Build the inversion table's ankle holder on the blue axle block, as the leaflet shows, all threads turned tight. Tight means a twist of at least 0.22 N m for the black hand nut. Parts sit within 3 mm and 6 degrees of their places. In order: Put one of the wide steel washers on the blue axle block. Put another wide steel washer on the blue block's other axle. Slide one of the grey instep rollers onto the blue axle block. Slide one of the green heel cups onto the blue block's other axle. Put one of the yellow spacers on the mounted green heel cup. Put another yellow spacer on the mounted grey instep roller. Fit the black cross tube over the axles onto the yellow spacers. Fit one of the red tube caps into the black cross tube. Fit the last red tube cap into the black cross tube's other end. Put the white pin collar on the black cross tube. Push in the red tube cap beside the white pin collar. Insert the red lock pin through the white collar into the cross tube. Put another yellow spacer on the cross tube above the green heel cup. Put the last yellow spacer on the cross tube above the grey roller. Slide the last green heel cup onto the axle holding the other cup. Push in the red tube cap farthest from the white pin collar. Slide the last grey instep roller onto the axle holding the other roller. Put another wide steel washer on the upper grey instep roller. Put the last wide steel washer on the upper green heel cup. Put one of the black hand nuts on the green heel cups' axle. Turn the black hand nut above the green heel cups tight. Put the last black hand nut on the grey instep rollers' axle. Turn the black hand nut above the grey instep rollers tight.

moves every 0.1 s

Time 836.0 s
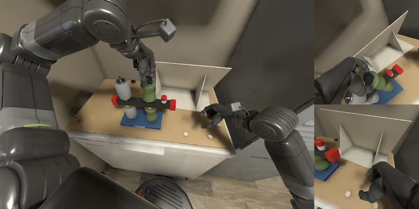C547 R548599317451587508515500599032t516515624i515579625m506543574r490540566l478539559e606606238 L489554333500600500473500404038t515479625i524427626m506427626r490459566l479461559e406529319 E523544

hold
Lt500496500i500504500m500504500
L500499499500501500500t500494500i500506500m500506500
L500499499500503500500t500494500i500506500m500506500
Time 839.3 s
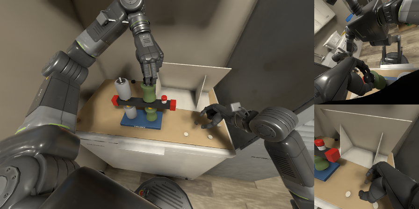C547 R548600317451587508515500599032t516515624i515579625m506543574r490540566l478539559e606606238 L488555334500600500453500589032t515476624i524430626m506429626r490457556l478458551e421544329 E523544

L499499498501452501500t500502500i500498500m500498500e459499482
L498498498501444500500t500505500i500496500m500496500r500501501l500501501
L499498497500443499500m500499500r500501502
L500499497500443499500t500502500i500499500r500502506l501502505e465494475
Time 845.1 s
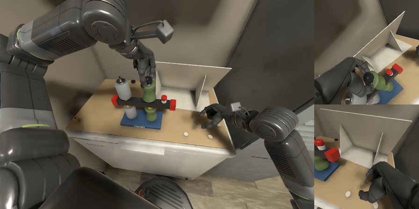C547 R548600317451587508515500599032t516515624i515579625m506543574r490540566l478539559e606606238 L488555333500600500469500405039t515480624i523426626m506427626r490459565l479461559e405528318 E523544

hold
hold
hold
hold
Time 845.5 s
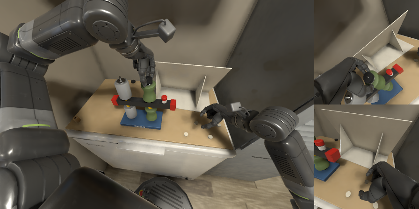C547 R548599317451587508515500599032t516515624i515579625m506543574r490540566l478539559e606606238 L488555333500600499472500404039t515480624i523427626m506427626r490459566l479461560e406528318 E523544

L501499499500501500500t500495500i500506500m500506500
L501499499500503500500
L500499499500506500500t500495500i500507499m500502499
L500499499500512501500t500496500i500501499m500500499
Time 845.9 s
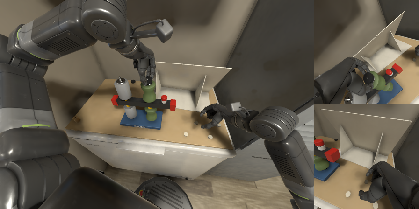C547 R548599317451587508515500599032t516515624i515579625m506543574r490540566l478539559e606606238 L489555333500600499466499406031t515476625i524431626m506429626r490459566l479461560e405529318 E523544

L500499498500524500500t500495499i500505499m500505498
L499499498500537500500t501483496i499511498m500512497r500500498l500499498
L498499499500545500500t502473491i498517496m500517495r500500497l501500497
L498499500500550500500t502471489i498518495m499517494l501500497e483519492
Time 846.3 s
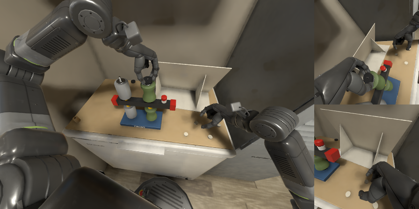C547 R548599317451587508515500599032t516515624i515579625m506543574r490540566l478539559e606606238 L488555333499600499422499437028t517474624i524432626m507431626r490459563l479461557e398536315 E523544

L499499500500552499500t501470488i497518494m499518493r500500497l501499497
L499499500500553499500t501470489r500500497l501500498
L499499501500552499500t500471489l500500498
L500499501500553500500r500500497l500500498e519506516
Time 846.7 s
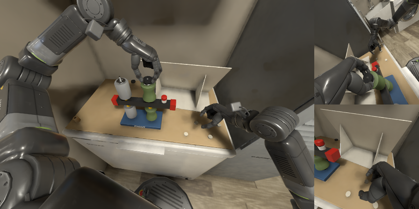C547 R548599317451587508515500599032t516515624i515579625m506543574r490540566l478539559e606606238 L488555333500600500400500508027t517474624i524432626m506431626r490459560l479461555e399541317 E523544

L500499501500552500500
L500499501500552500500i498517495r500499497l500499498
L500499501500552500500e537500521
L501499501500551500500
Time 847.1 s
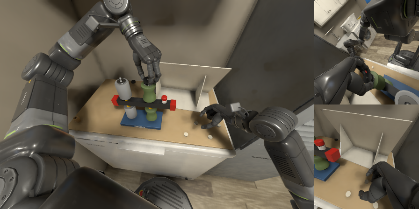C547 R548600317451587508515500599032t516515624i515579625m506543574r490540566l478539559e606606238 L488555334500600500426500567027t517474624i525433626m506431626r490459557l479460552e411543325 E523544

L501499501500543500500t499471489r499499499l500499499
L501499500500532501500
L501499500500519501500
hold
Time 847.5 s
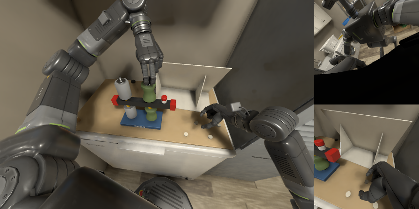C547 R548599317451587508515500599032t516515624i515579625m506543574r490540566l478539559e606606238 L488555334500600500465500594027t517474624i525432626m506431626r490458557l478459552e423543330 E523544

hold
L500499499500500500500
hold
hold
hold
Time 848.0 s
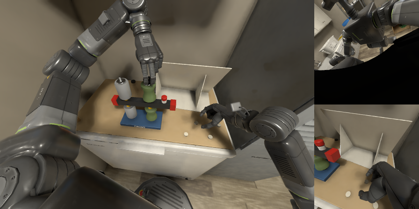C547 R548599317451587508515500599032t516515624i515579625m506543574r490540566l478539559e606606238 L488555334501600499466501594027t517474624i525433626m506431626r490458557l478459552e423543330 E523544

L500499499500500500500t498471489m500517494r500499499
hold
hold
L501499499
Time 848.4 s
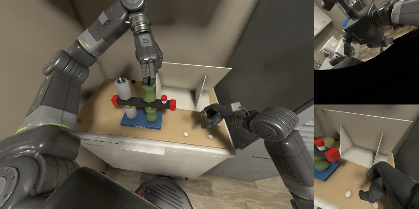C547 R548599317451587508515500599032t516515624i515579625m506543574r490540566l478539559e606606238 L488555334501600499466501594027t515474624i525433626m506431626r490457556l478459551e423543330 E523544

Lt499472490i497516495m500517494
L502499499501499501500t499486496i498508498m500508497
L502499499501498501500t501500500i500499500m499500500
L502499500501494501500t500501500m500499500
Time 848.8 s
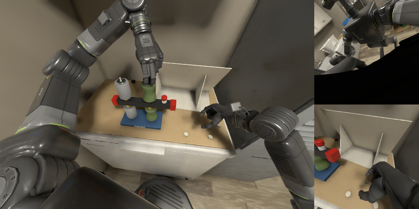C547 R548599317451587508515500599032t516515624i515579625m506543574r490540566l478539559e606606238 L488555334500600500464500593030t516476624i525431626m505430626r490457556l478459551e423543330 E523544

L501499500501487501500t500501500i500499500m500498500
L500499499500472501500t500501500i500499500m500498500
L500499499500456500500t500503500i500498500m500497500
L499499498500446500500t500505500i499495500r500501502l500501503e455497478
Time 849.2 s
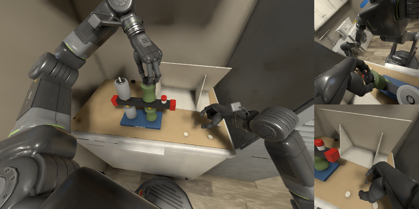C547 R548599317450587508515500599032t516515624i515579625m506543574r490540566l478539559e606606238 L488555334499600500433499574034t516477624i525429626m506427626r490457556l478459551e414543326 E523544

L498498497501443500500t499503500i498496499m500499499r500502506
L499498497501443500500i499498499r500501504l501503504
L501499498500443499500i500501500m501500499l501501504
L501499498500442499500i500501500r500502503l501501504
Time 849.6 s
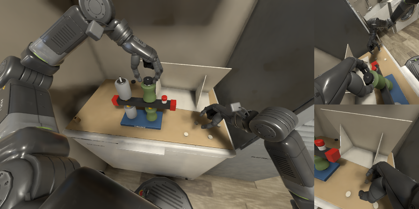C547 R548600317451587508515500599032t516515624i515579625m506543574r490540566l478539559e606606238 L488555334499600500401499490039t515480624i524426625m506426625r490459561l479461556e399542317 E523544

L501499498500442500500r500502504
L501499498500443500500e500483496
L502498498500442500500r500500502l500500501
L502498498500447499500l500500501
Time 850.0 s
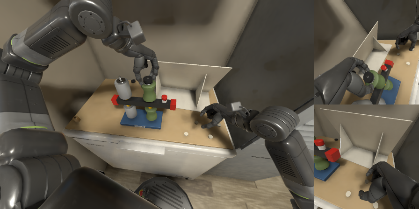C547 R548599317451587508515500599032t516515624i515579625m506543574r490540566l478539559e606606238 L488554333499600499440499420039t515480624i524426625m507426625r490461565l479461559e398535315 E523544

L502498499501455499500r500499501
L501499499500469500500r500499501
L501499499500486500500
hold
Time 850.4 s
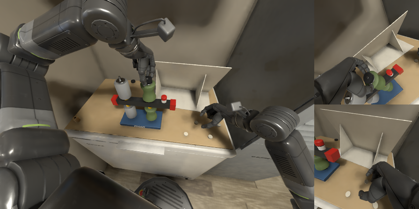C547 R548599317451587508515500599032t516515624i515579625m506543574r490540566l478539559e606606238 L488554333500600500472500404039t515480624i524426625m507426625r490460566l479461559e405529318 E523544

L500499499500500501500
L500499499
hold
Lt500495500i500504500m500505500
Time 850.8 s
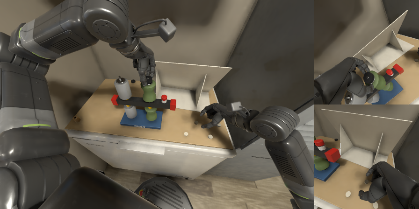C547 R548599317451587508515500599032t516515624i515579625m506543574r490540566l478539559e606606238 L488554333500600500472500404039t515480624i524426625m507426625r490460566l479461559e406528319 E523544

L500499499500502500500
L500499499500505500500i500504500m500505500
L500499498500509500500t500496500i500499500m500499500
L500499498500519500500t500495499i499503499m500503499e486507493
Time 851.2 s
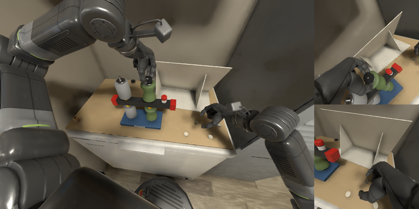C547 R548599317451587508515500599032t516515624i515579625m506543574r490540566l478539559e606606238 L488555333499600500463499407032t515475624i524428625m507429626r490460566l479461559e405530318 E523544

L499499498500532500500t501484496i499509498m499509497r500500498l500499498
L499499499500543500500t502474491i498515496m499516494r500500497l501500497
L499499499500548500500t502472490i498516496m499517494r500500497l501499497
L500499500500552499500i498516496m500517494r500500497l501499497
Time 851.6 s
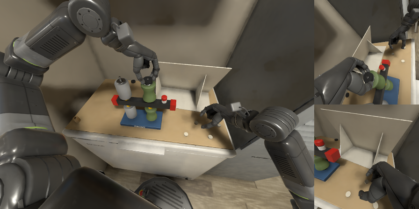C547 R548599317451587508515500599032t516515624i515579625m506543574r490540566l478539559e606606238 L488555333499600500416499446027t517472624i523430625m505431625r490460563l479460556e397537314 E523544

L500499500500552499500r500500497
L500499499500552500500t500472490r500500497l500500498e508509508
L500499499500553500500t499472490r500500497l500500498
L500499499500553500500
